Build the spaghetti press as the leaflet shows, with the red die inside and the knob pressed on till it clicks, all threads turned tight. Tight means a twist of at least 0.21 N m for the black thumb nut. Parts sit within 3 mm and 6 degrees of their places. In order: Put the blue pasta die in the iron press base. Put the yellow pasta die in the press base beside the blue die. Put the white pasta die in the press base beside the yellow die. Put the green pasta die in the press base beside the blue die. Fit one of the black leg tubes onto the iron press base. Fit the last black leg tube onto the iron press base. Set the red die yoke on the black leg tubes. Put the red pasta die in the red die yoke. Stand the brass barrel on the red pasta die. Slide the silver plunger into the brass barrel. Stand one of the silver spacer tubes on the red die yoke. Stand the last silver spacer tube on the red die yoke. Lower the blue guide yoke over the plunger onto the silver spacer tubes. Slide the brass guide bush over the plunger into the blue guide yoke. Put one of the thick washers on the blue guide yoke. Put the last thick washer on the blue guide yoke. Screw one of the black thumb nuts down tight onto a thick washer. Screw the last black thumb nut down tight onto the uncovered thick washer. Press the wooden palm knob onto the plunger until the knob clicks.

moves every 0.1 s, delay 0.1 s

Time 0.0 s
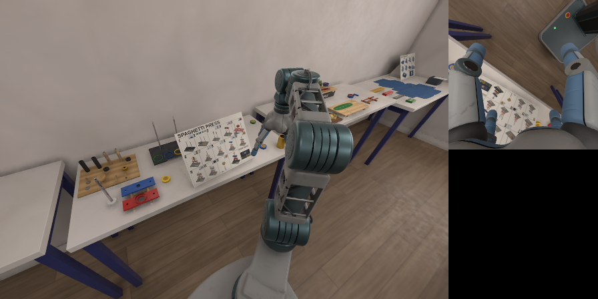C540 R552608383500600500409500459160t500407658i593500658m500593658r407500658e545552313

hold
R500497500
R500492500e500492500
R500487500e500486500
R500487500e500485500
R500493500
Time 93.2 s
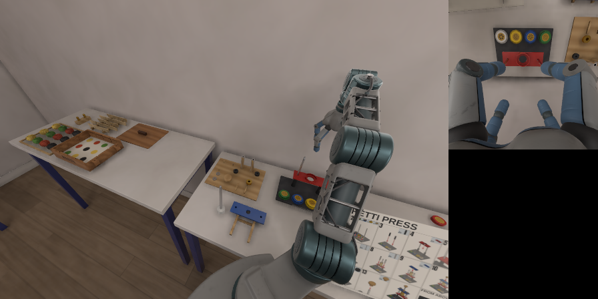C540 R610610388500600500463500593089t500446657i554500658m500554658r446500657e579563325

hold
hold
B499500501
B492500509
B479500524
R499499499 B465499536
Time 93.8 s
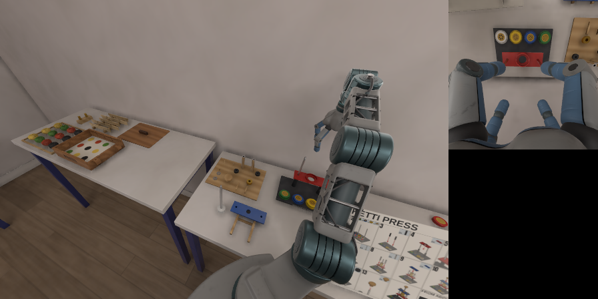C540 R610611388500600500463500593089t500446657i554500658m500554658r446500657e579564324

R500498498 B454499542
B447499550
B444498556
R499500500 B446498557
B452499551
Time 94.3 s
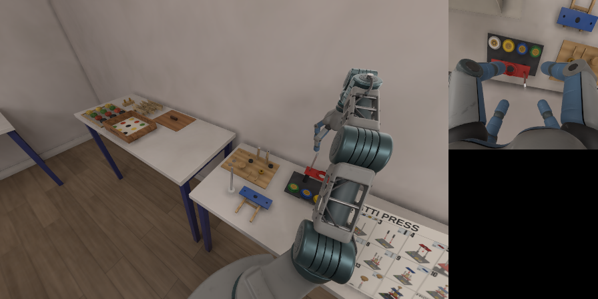C540 R609610388500600500463500593089t500446657i554500658m500554658r446500657e579563324

B461500540
B474501527
B488501511
R501501501 B494501497
R501501501 B489501486
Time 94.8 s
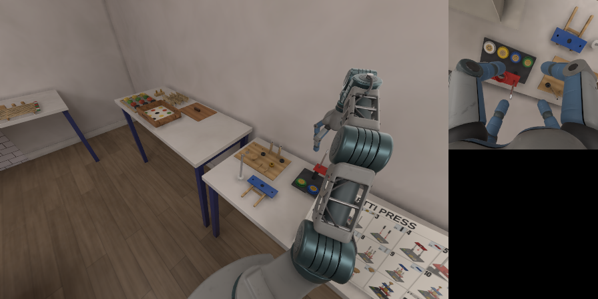C540 R609610388500600500463500593089t500446657i554500658m500554658r446500657e580563325

B477502473
B466503458
R503499497 B458503447
B450504441
B444505434
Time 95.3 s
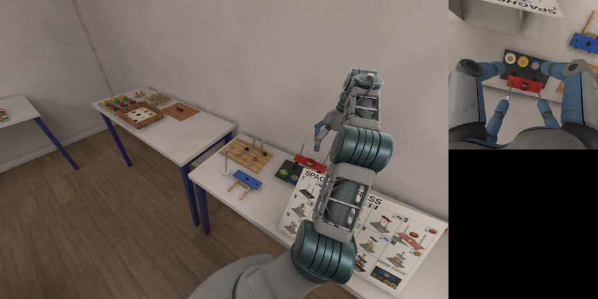C540 R610610388500600500463500593089t500446657i554500658m500554658r446500657e582564321

B440505429
B438505428
B438505429
B440505430
B443505435
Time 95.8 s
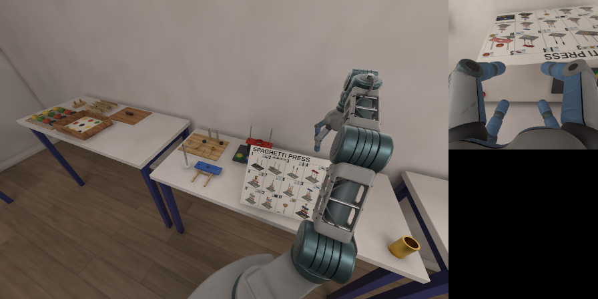C540 R610610388500600500463500593089t500446657i554500658m500554658r446500657e582564321

B448504442
B456503452
B465503461
B474502471
R499500501 B484502484
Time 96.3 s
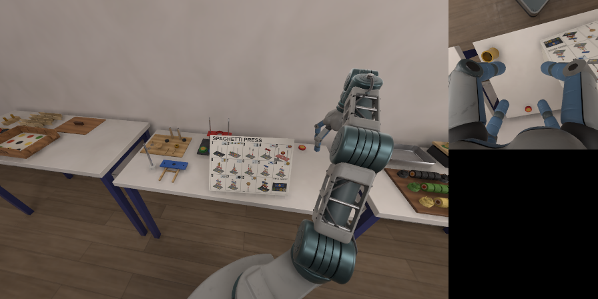C540 R610610388500600500463500593089t500446657i554500658m500554658r446500657e580564324

R497500502 B495501495
B506501493
B517501480
R501500500 B527500461
B537499444
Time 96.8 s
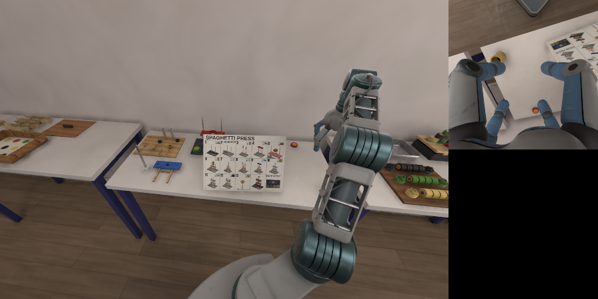C540 R609610388500600500462500593089t500446657i554500658m500554658r446500657e580563326

R502500500 B545498434
B552497428
R500501500 B557496422
B560495419
R501500500 B562494419
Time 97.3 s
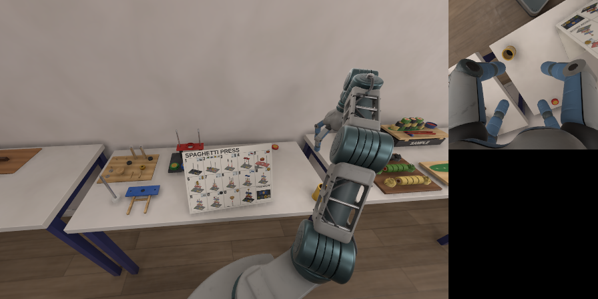C540 R610610388500600500463500593089t500446657i554500658m500554658r446500657e580563327

B561494421
B558495427
B554495435
B548496443
R500500500 B539496453
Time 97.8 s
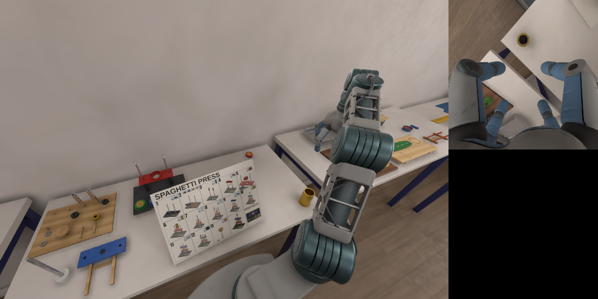C540 R610610388500600500463500593089t500446657i554500658m500554658r446500657e580564326

B529497466
R500499499 B519498480
B509498494
R498500500
hold
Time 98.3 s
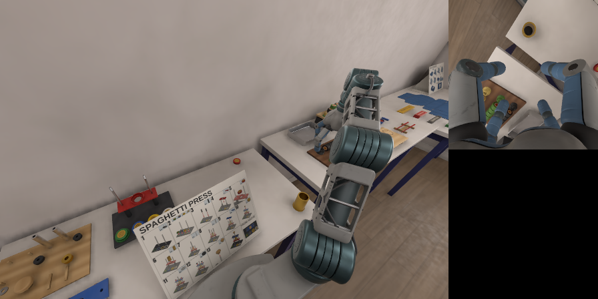C540 R610610388500600500463500593089t500446657i554500658m500554658r446500657e579564325

hold
hold
hold
hold
R490505506500497500500t500509500i490500500m500490500r509500500 B500500500
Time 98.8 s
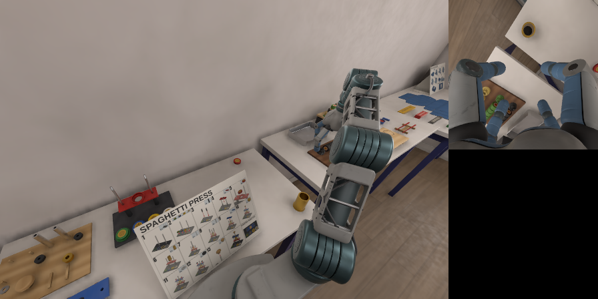C540 R610610388500600500463500593089t500446657i554500658m500554658r446500657e579563325

R479510513500494500500t500512500i488500500m500488500r512500500
R469518519500492500500t500512500i488500500m500488500r512500500
R465523522500490500500t500505499i492500498m500492498r508500498
R463528523500489500500t500503500i497500500m500496500r504500500
R462529524500489500500t500506499i490500498m500490498r510500498e481499514
